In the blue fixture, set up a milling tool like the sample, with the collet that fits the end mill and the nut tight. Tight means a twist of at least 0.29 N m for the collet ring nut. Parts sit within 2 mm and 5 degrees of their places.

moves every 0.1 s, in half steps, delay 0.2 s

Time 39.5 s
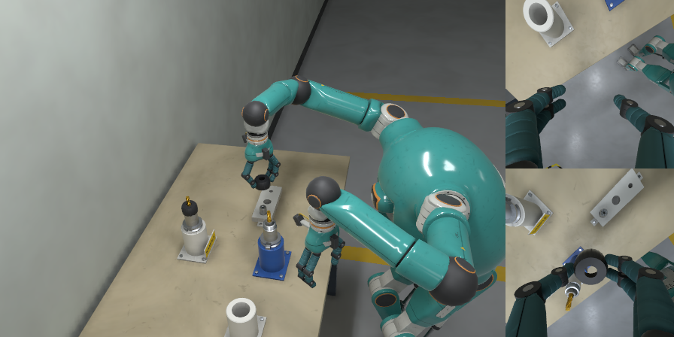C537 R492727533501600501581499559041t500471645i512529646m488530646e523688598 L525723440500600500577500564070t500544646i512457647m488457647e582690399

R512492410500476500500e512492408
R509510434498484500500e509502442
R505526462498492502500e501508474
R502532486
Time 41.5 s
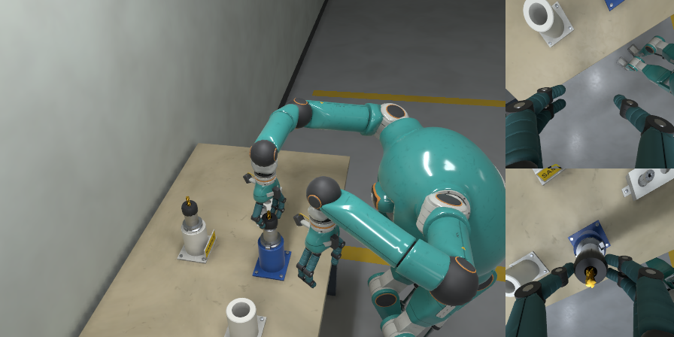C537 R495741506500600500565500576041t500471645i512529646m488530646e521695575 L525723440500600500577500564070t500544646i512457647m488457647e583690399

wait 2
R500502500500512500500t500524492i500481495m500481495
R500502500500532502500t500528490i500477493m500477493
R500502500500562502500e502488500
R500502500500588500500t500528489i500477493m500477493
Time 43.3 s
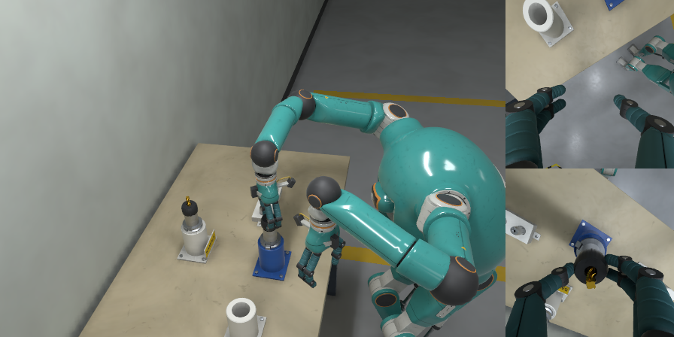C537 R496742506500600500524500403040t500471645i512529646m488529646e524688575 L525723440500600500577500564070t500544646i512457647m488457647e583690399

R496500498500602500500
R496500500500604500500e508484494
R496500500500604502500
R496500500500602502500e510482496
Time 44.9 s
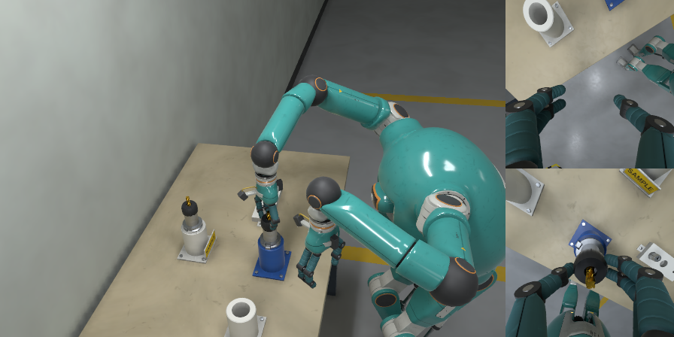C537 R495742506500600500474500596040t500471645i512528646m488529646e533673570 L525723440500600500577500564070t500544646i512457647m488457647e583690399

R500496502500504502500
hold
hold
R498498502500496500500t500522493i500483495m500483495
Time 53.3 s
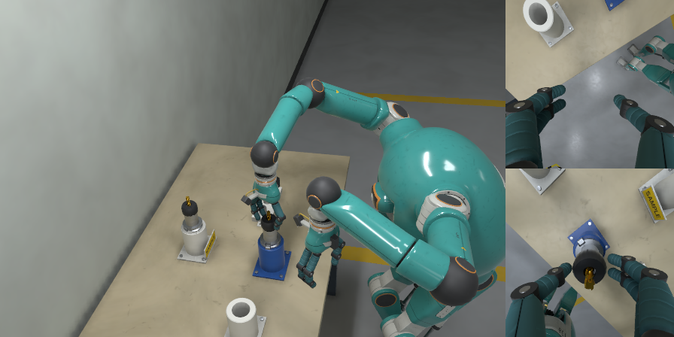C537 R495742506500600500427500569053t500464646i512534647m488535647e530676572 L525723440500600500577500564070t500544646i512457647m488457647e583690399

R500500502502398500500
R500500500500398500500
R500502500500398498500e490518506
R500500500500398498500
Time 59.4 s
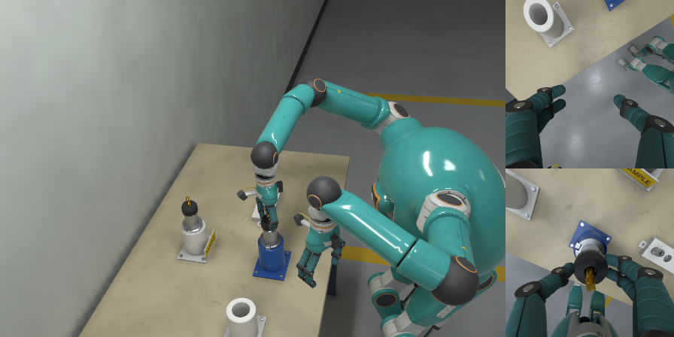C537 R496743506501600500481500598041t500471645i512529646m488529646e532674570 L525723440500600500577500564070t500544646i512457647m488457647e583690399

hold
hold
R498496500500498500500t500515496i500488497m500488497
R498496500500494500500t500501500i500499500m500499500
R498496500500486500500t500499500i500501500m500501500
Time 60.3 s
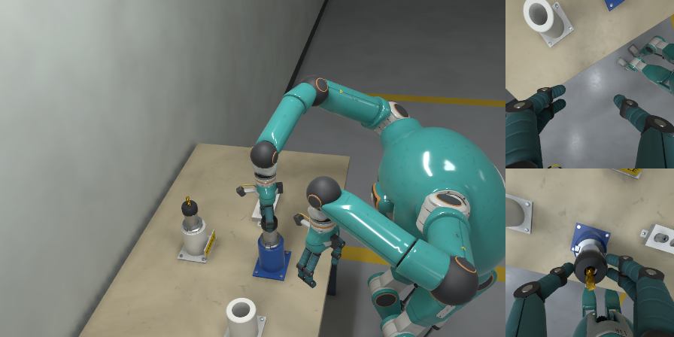C537 R495742506500600501489500599046t500468646i512531647m488531647e533673569 L525723440500600500577500564070t500544646i512457647m488457647e583690399

R500502500500390500500i500502500m500502500
R502500498500392500500
R500502500502390498500e490518504
R498500502502390500500
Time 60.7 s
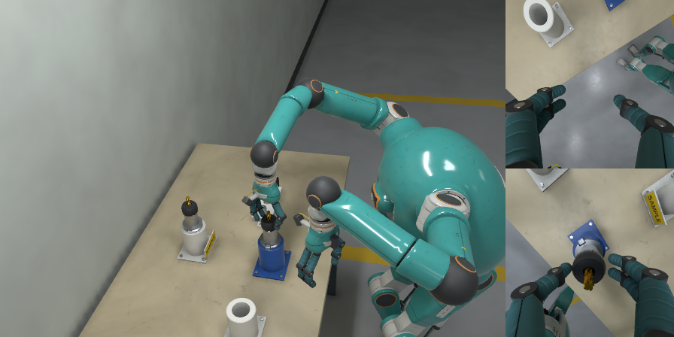C537 R495742506500600500423500564053t500465646i512535647m488535647e530677572 L525723440500600500577500564070t500544646i512457647m488457647e583690399

R500500500500392500500
R500500500500392498500e490518504
R500500500500390498500
R502500500500390500500
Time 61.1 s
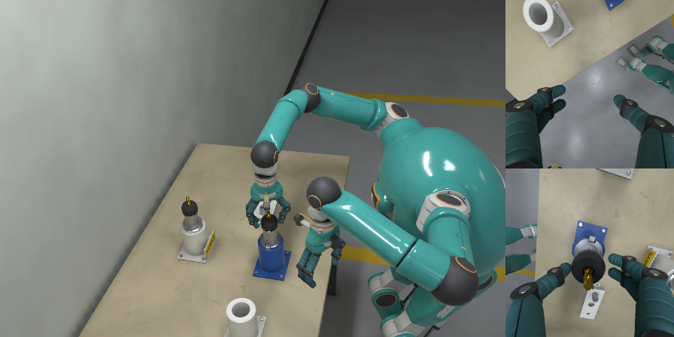C537 R495742506500600500401500486054t500464646i512535647m488535647e527681574 L525723440500600500577500564070t500544646i512457647m488457647e583690399

R500500500500392500500e492516504
R500502500502392500500
R500500500502390500500e494516502
R500500500500390500500
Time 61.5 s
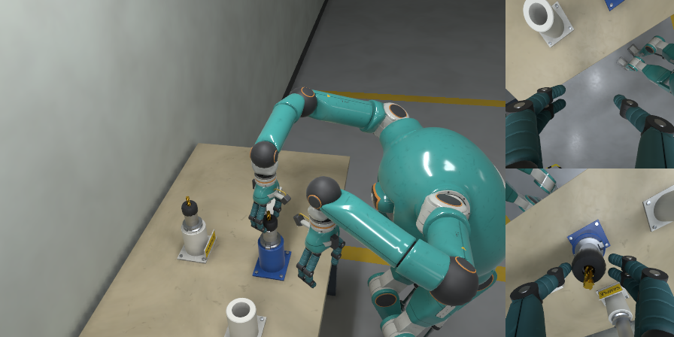C537 R495742506500600500444500417054t500464646i512535647m488535647e525685575 L525723440500600500577500564070t500544646i512457647m488457647e583690399

R500500500500390498500e494514500
R500502500502390498500
R500500500500390500500e496510502
R500500500500390500500
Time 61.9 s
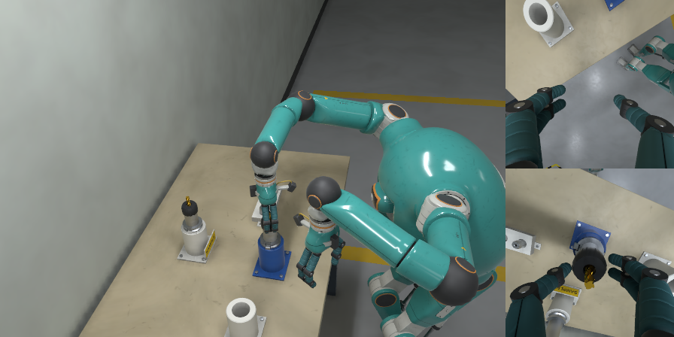C537 R495742506500600500524500403054t500464646i512535647m488535647e523689575 L525723440500600500577500564070t500544646i512457647m488457647e583690399

R500500500500390500500
R502502498500390498500e496514498
R500500500500392500500
R500498500500390500500
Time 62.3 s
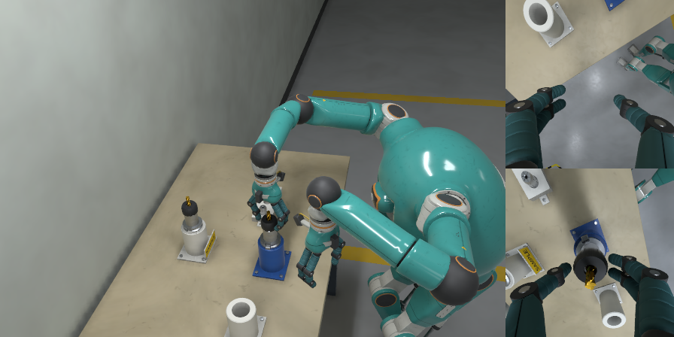C537 R495742506500600500588500453054t500464646i512535647m488535647e522692575 L525723440500600500577500564070t500544646i512457647m488457647e583690399

R500500500500390500500e498506500
R500502500500390500500
R500500500502398500500
R500502500502436500500
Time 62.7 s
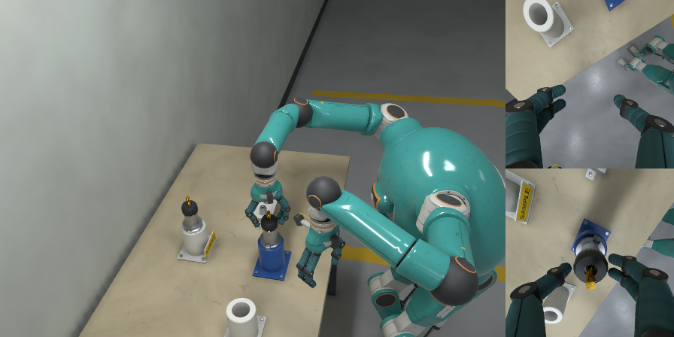C537 R495742506500600500594500534054t500464646i512535647m488535647e521694575 L525723440500600500577500564070t500544646i512457647m488457647e583690399

hold
hold
hold
Rt500505500i500495500m500495500
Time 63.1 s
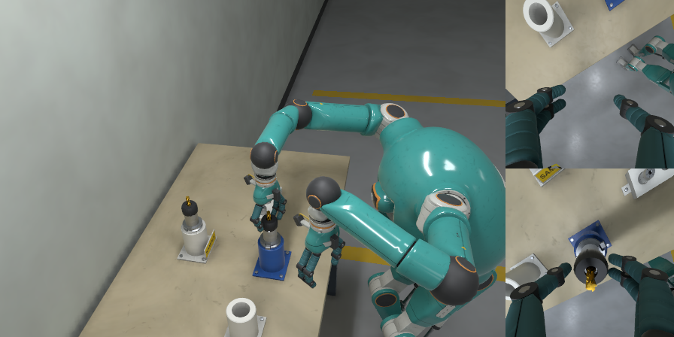C537 R495742506500600501567500574054t500464646i512535647m488535647e521696575 L525723440500600500577500564070t500544646i512457647m488457647e583690399

R500502498500502500500
R500502498500504500500t500505500i500495500m500495500
R500500500500508500500t500505500i500494500m500494500
R500500500500520500500t500505500i500499500m500499500
R500500500500538500500t500511497i500492498m500492498e502492500
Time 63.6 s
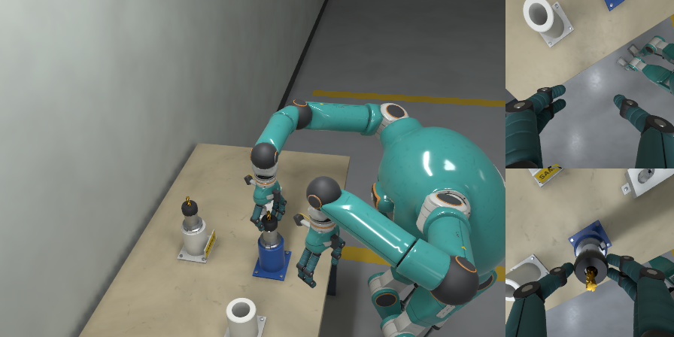C537 R495743506500600501568500573046t500469646i512531647m488532647e521696575 L525723440500600500577500564070t500544646i512457647m488457647e583690399

R500500500500568500500t500521492i500484495m500483495
R500500500498594500500t500529488i500476493m500476493
R500498500498606502500i500477493m500477493e502486502
R500498498500608502500t500529489i500476493m500476493
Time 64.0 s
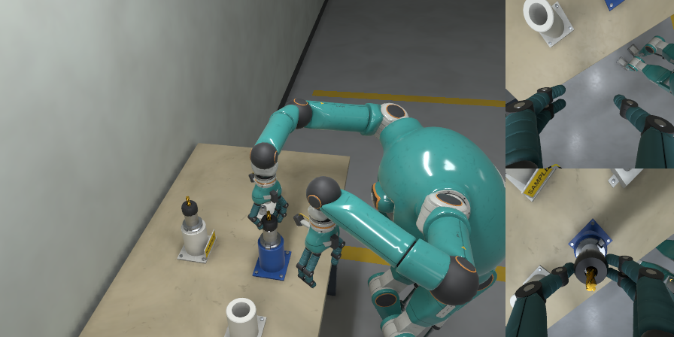C537 R495743506500600501587500549042t500471645i512530647m488530647e521695575 L525723440500600500577500564070t500544646i512457647m488457647e583690399

R500498498500608500500e504486498
R500498498498608500500
R500498496500608502500e506484500 Le500498502
R500498496500610502500
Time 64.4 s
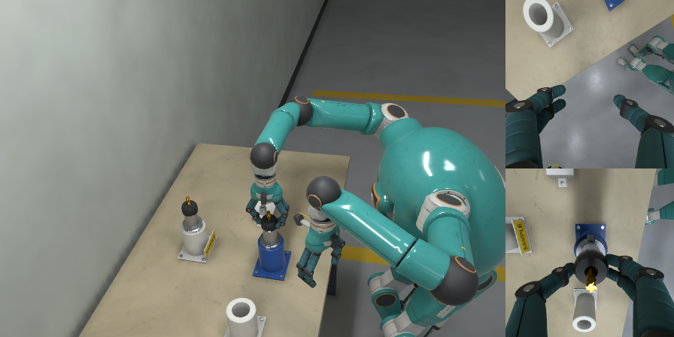C537 R495743506501600501595500470041t500472645i512529646m488530646e522693575 L525723440500600500577500564070t500544646i512457647m488457647e583690399

R500498496500610502500
R500498496500610502500e508482498
R498498498500608502500
R498498498498608502500e508480500
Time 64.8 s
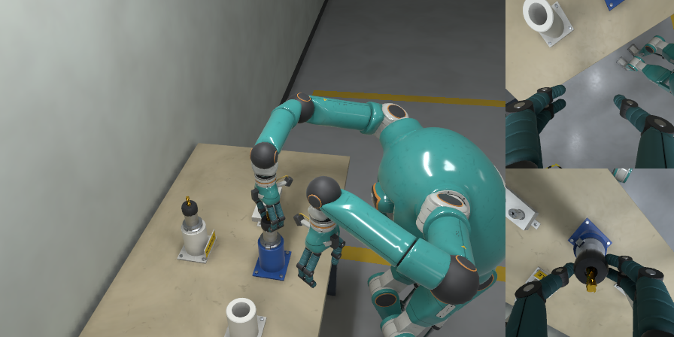C537 R495743506500600501543500410041t500471645i512529646m488529647e523690575 L525723440500600500577500564070t500544646i512457647m488457647e583690400

R498498498498610502500
R496498498500610502500
R496498496500608500500e510484494
R496496496498608502500
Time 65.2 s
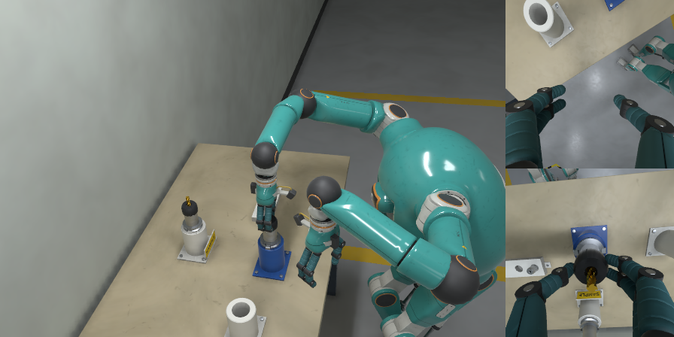C537 R496743506500600501462501407041t500471645i512529646m488529647e524686575 L525723440500600500577500564070t500544646i512457647m488457647e583690400

R496496498498610502500
R496496498498610502500e510480496
R496496498500608502500
R496496500500610502500e514476492
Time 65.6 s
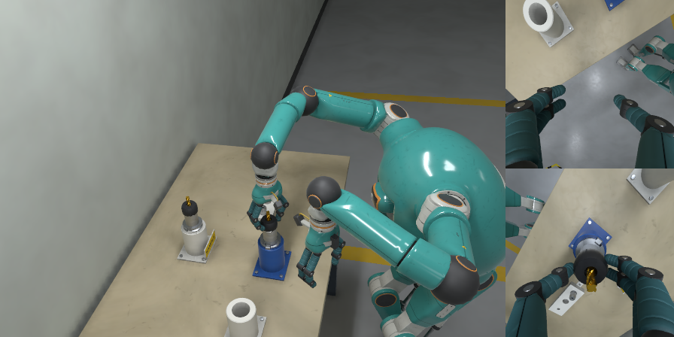C537 R496743506501600501406501465041t500471645i512529646m488529647e526683574 L525723440500600500577500564070t500544646i512457647m488457647e583690400

R496496500498610502500
R496496500500610502500
R496496500500608502500e514480490
R496494500500608502500
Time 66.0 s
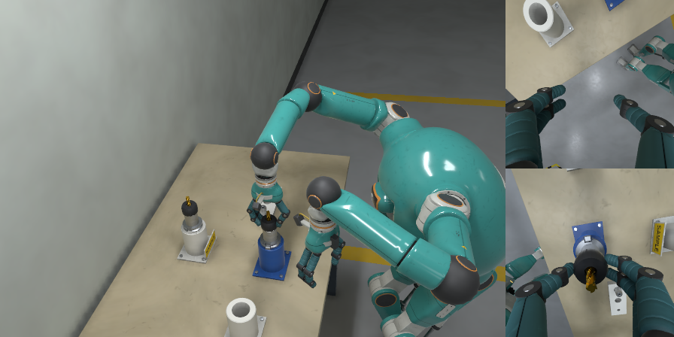C537 R496743506500600500411500545041t500471645i512529646m488529647e528679572 L525723440500600500577500564070t500544646i512457647m488457647e583690400

R496494500500610502500e518476486
R496494500500602502500
R496494500498562502500
R498494500498522502500
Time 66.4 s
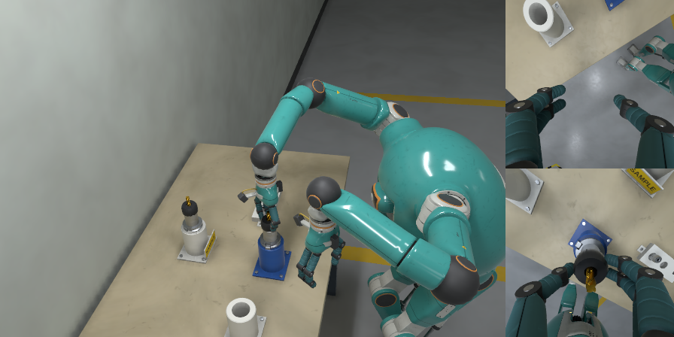C537 R496743506501600501473499596041t500471645i512529646m488529647e531675570 L525723440500600500577500564070t500544646i512457647m488457647e583690400

hold
R498494500500500500500
hold
hold
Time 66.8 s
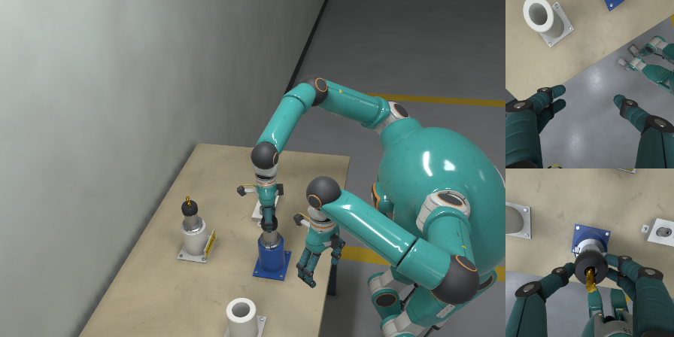C537 R495743506500600500501500600041t500471645i512529647m488529647e533673570 L525723440500600500577500564070t500544646i512457647m488457647e583689400

R498494500500498500500t500522492i500483495m500482495
R498494500500494500500t500508498i500494499m500494499
R498494500500486502500t500499500i500501500m500501500
R498494500500472502500t500498500i500502500m500502500
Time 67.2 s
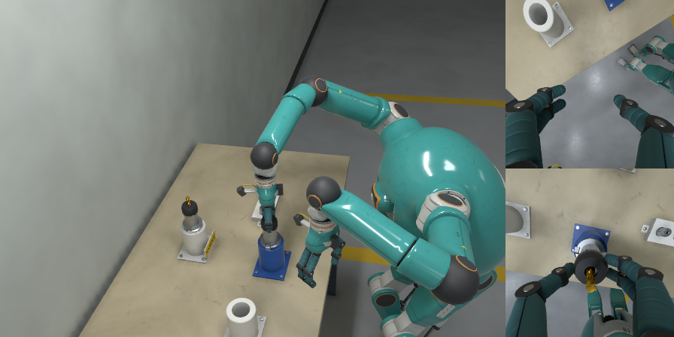C537 R495743506501600501500499600041t500471645i512529647m488529647e532673569 L525723440500600500577500564070t500544646i512457647m488457647e583689400

R500496500500442500500t500497500i500503500m500503500
R500502500500412498500t500496500i500504500m500503500e488516508
R500504500500400498500t500496500m500504500
R500502500500398500500m500502500
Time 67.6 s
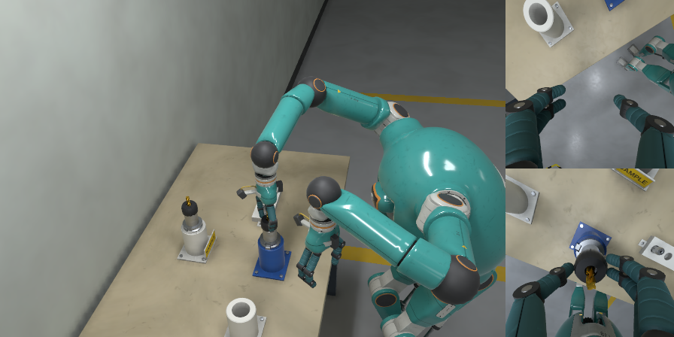C537 R495742506500600500467500594047t500468645i512532647m488533647e531674570 L525723440500600500577500564070t500544646i512457647m488457647e583689400

R500500502502398500500e490516506
R500500500502398500500
R502502500500398498500
R500500500500398498500e490516506
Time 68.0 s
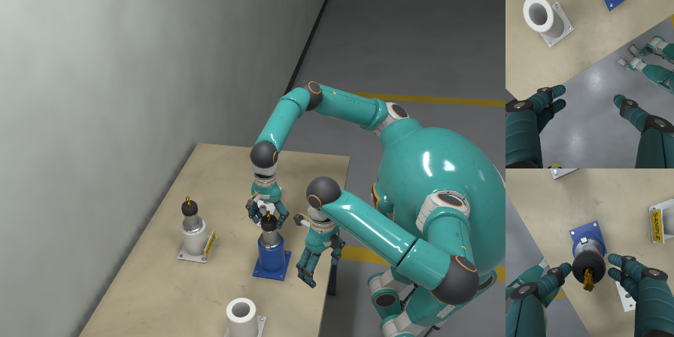C537 R495743506500600500410499544053t500464645i512534647m488535647e529678572 L525723440500600500577500564070t500544646i512457647m488457647e583690400

R500500500500398500500
R502500498500398500500
R500502502502398500500e492514500
R498500500500398500500
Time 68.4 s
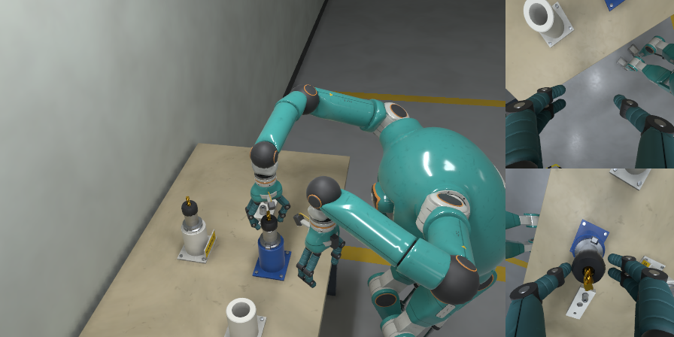C537 R495743506500600500405500468053t500464645i512534647m488535647e526682574 L525723440500600500577500564070t500544646i512457647m488457647e583690400

R500500500500398498500
R500502500502398500500e494514500
R500500500500398500500
R502500500500398498500
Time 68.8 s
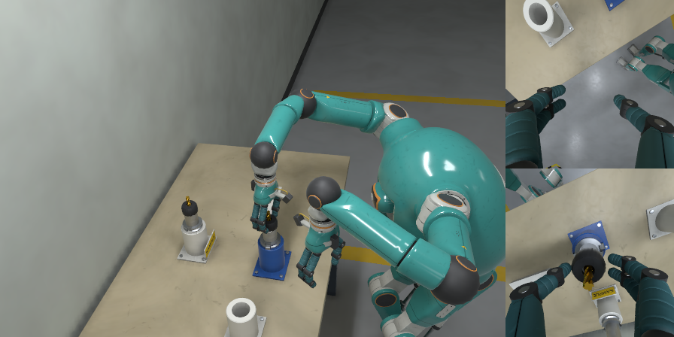C537 R495743506500600500455500411053t500464645i512534647m488535647e524686575 L525723440500600500577500564070t500544646i512457647m488457647e583690400

R500500500500398500500e496510502
R500500500500398500500
R500500500500398500500
R500500500500398500500e494512496
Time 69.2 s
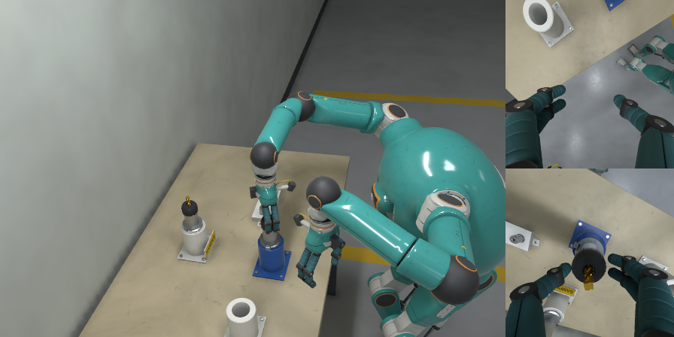C537 R495743506500600500530500405053t500464645i512534647m488535647e523689575 L525723440500600500577500564070t500544646i512457647m488457647e583690400

R500500500502398500500
R500500500502398500500
R500500500500398500500e498506500
R500500500500398498500
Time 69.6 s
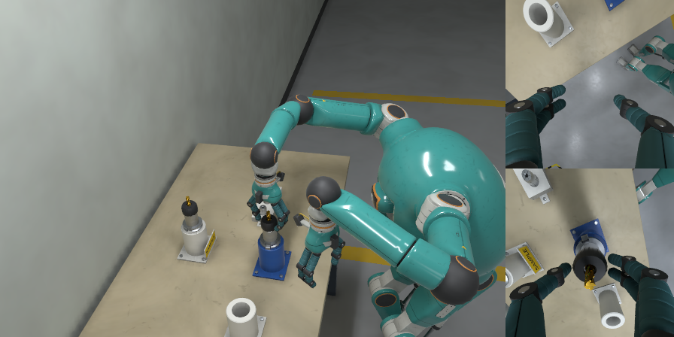C537 R495743506500600500589500453053t500464645i512534647m488535647e522692575 L525723440500600500577500564070t500544646i512457647m488457647e583690400

R500500500500398500500
R500502500500398500500
R500500500500398500500e498504500
R500500500500406500500
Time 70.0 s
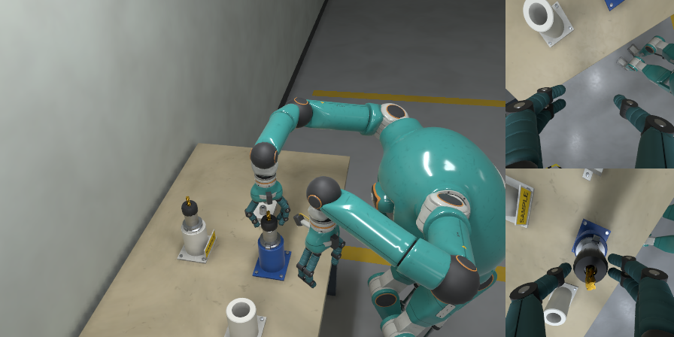C537 R495743506500600500596500529053t500464645i512534647m488535647e521694575 L525723440500600500577500564070t500544646i512457647m488457647e583689400

R500498500500440500500
hold
hold
hold
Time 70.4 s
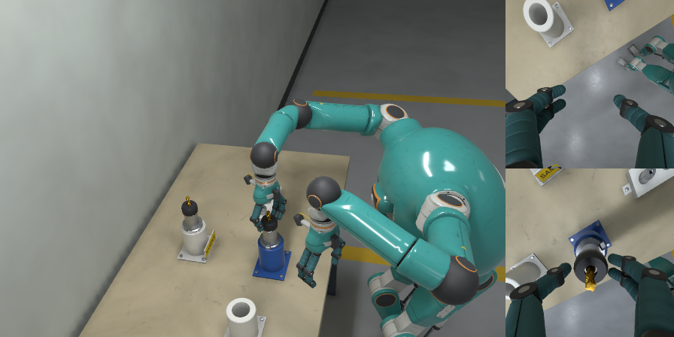C537 R495742506500600500566500575053t500464645i512534647m488535647e521696575 L525723440500600500577500564070t500544646i512457647m488457647e583690400

R502502498t500505500i500495500m500495500
R502504498500502500500
R500504500500504500500t500505500i500495500m500494500
R498500500500508500500t500505500i500499500m500494500
R498500500500520500500t500501500i500499500m500499500
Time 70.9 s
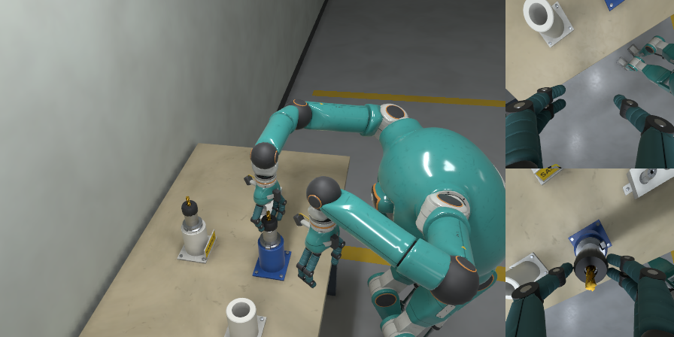C537 R495743506500600500566500575047t500467645i512532647m488532647e521696575 L525723440500600500577500564070t500544646i512457647m488457647e583690400

R500500500500536500500t500511498i500491498m500491498
R500500500500564500500t500521493i500482495m500482495
R500500500500588500500t500529488i500476492m500476492e504486500
R500500500500598500500t500528489i500477493 Le498504498
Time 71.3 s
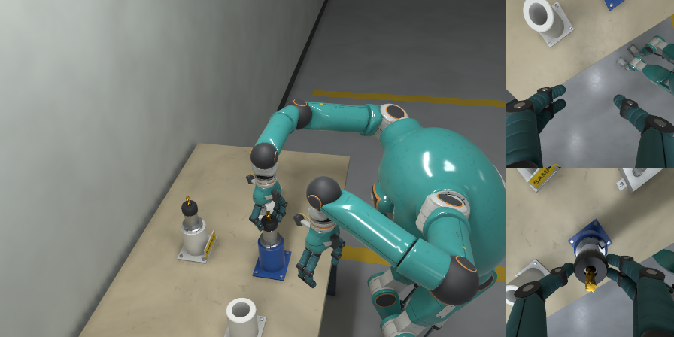C537 R495743506500600500577500563044t500470646i512531647m488530647e521696575 L525723440500600500577500564070t500544646i512457647m488457647e583690400

R500498500500600502500t500529489i500476493m500476492
R502498498500600502500
R502498498500602500500e502488500
R500498498498600500500
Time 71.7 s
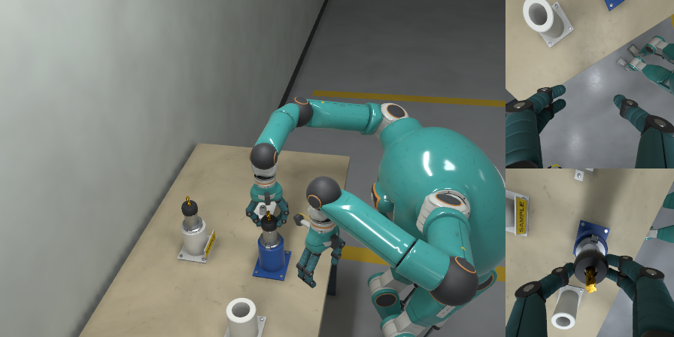C537 R495743506500600501600500498041t500471645i512529646m488529646e522694575 L525723440500600500577500564070t500544646i512457647m488457647e583690399

R500498498500600502500e506484500 Le500498502
R500498498500602502500
R500498496500602500500
R500498496498600500500e506484498
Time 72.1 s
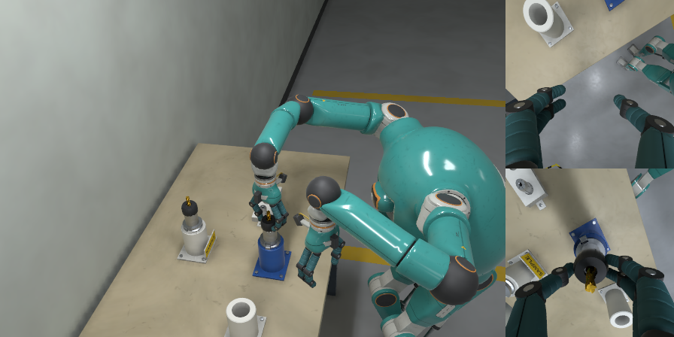C537 R495743506500600501571500429041t500471645i512529646m488529646e522691575 L525723440500600500577500564070t500544646i512457647m488457647e583690400

R500498496500600502500
R500498496500600502500
R498498496498602502500e508480498
R498498498498602502500
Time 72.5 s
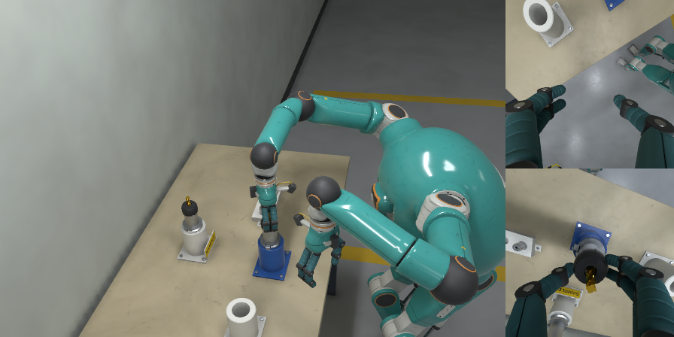C537 R495743506500600501502501400041t500471645i512529646m488528646e523689575 L525723440500600500577500564070t500544646i512457647m488457647e583690400

R498498498498600502500
R498496496498600500500
R496496496498600500500e510482494
R496496496500602502500
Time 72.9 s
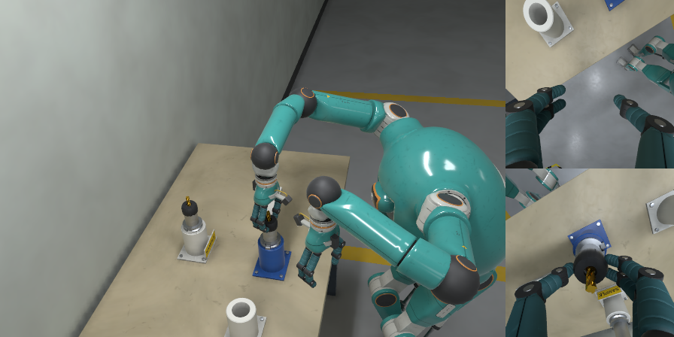C537 R496743506500600501432500427041t500471645i512529646m488528646e525685575 L525723440500600500577500564070t500544646i512457647m488457647e583690399

R498496498500600502500
R496496498498592502500e510480496
R496496498498582502500
R496496498500566502500
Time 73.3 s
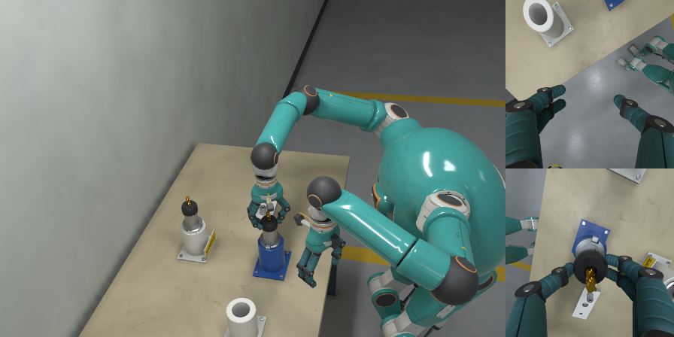C537 R496743506501600501400501494041t500471645i512529646m488528646e526682573 L525723440500600500577500564070t500544646i512457647m488457647e583690400

R496496500500552502500
R496496500500546502500
R500500498500492500500m500478493
R498502496
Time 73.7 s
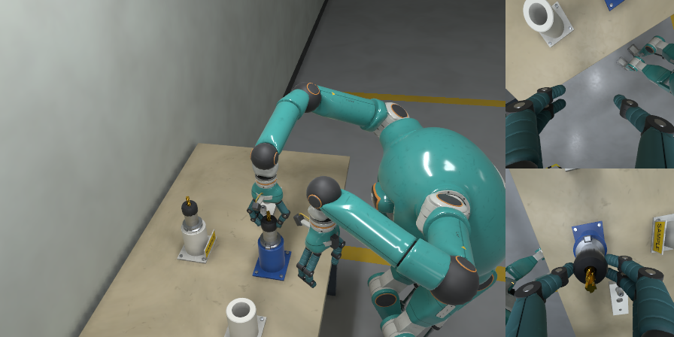C537 R496743506501600501409500542040t500471645i512529646m488528646e528680573 L525723440500600500577500564070t500544646i512457647m488457647e583690400

hold
Rt500529488m500480494
hold
R498500496500500500500
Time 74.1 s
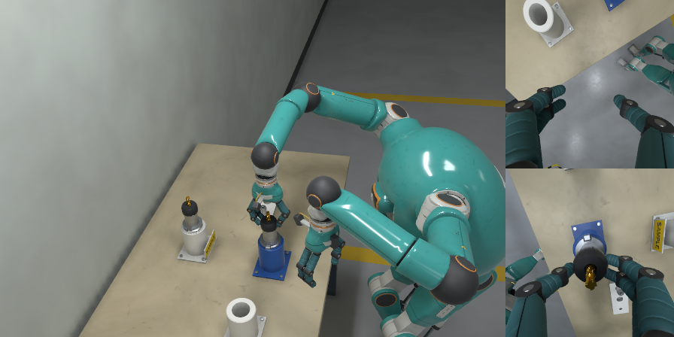C537 R496743506500600501408500539040t500471645i512530646m488527646e528680573 L525723440500600500577500564070t500544646i512457647m488457647e583690400

R498500496500506500500
R498502496498514500500
R498502496498518500500
R498500496500518500500e504496496
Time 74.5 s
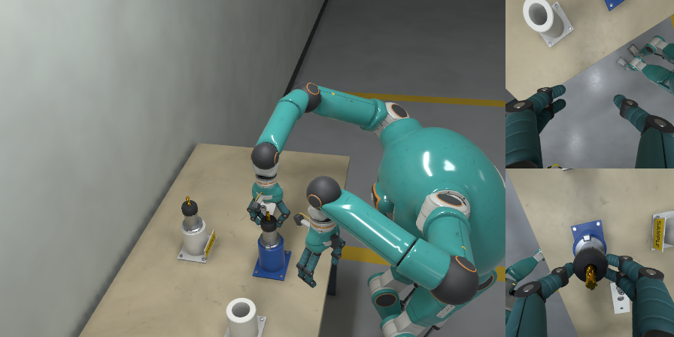C537 R496743506500600501409500541040t500471645i512530647m488527646e528680573 L525723440500600500577500564070t500544646i512457647m488457647e583690400

R498500496500512500500
hold
hold
hold
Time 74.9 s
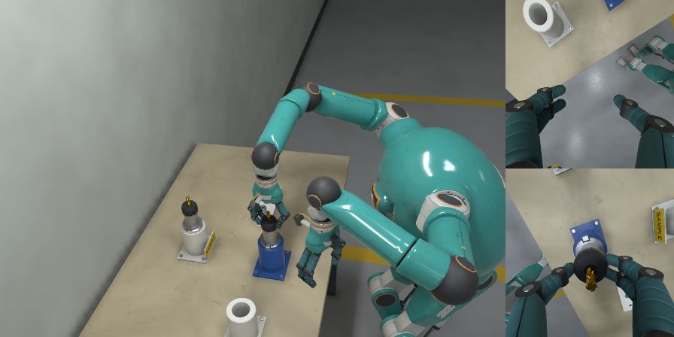C537 R496743506500600501414500551040t500471645i512529646m488528646e528679573 L525723440500600500577500564070t500544646i512457647m488457647e583690400

R498500498500512500500
R498500498500522500500
R496500498498526500500
R498500498498526500500
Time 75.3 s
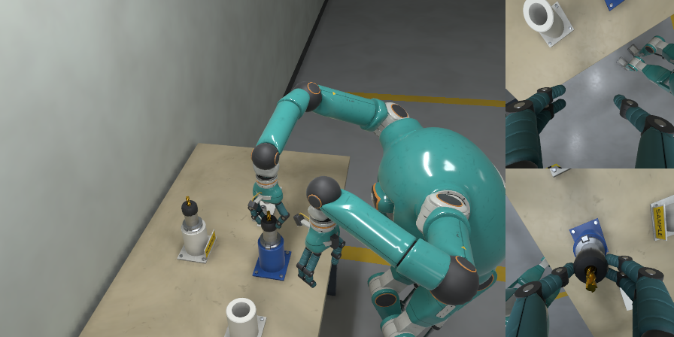C537 R496743506500600501417499556040t500471645i512529646m488528646e528679572 L525723440500600500577500564070t500544646i512457647m488457647e583690400

R498500500500518500500m500476493e504494496
hold
hold
hold
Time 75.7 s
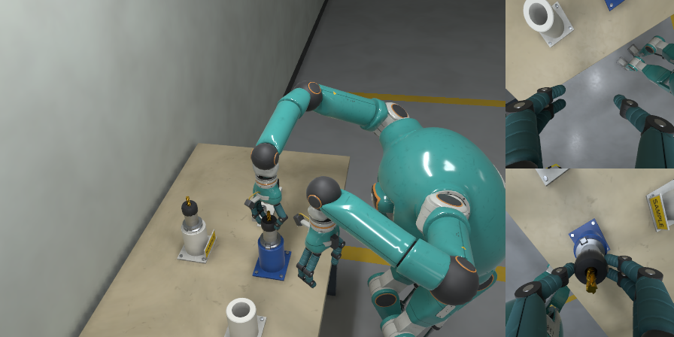C537 R496743505500600501425500566040t500471645i512528646m488530647e529679572 L525723440500600500577500564070t500544646i512457647m488457647e583690399

hold
hold
R498500502
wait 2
Rt500515495i500488497m500487497
Rt500501500i500499500m500499500
Rt500499500i500502500m500501500
Rt500498500i500503500m500503500
Rt500498500i500504500m500504500
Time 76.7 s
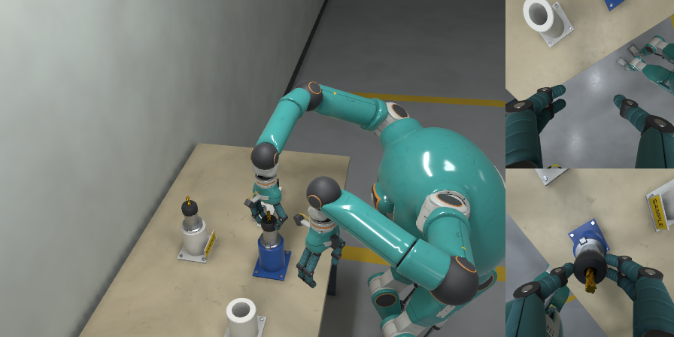C537 R496743506500600501425500566043t500469645i512529647m488530647e529678572 L525723440500600500577500564070t500544646i512457647m488457647e583690400

Rt500494500i500508500m500508500
Rt500483500i500515500m500515500
Rt500481500i500517500m500516500
Rt500488500
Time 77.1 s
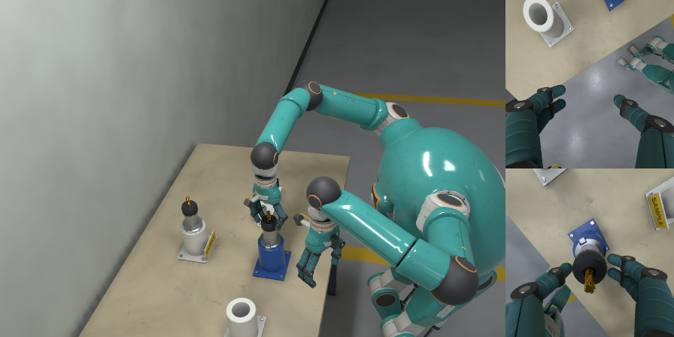C537 R495743506500600501426500567055t500464645i512535647m488536647e529678572 L525723440500600500577500564070t500544646i512457647m488457647e583690400

hold
hold
hold
R500494500
R500480500
